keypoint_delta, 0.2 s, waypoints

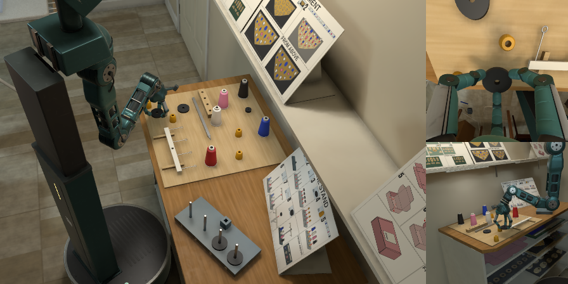R -202 1372 1431, 0 100 0, -19 0 -98, 50, tips 0 -32 151, 29 17 151, -30 17 152. Base. Camera 1440, 3 74 67, 100 -4 0

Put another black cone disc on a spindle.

R527494477499501483496500514t500506498i490494497m511494496 B500500500
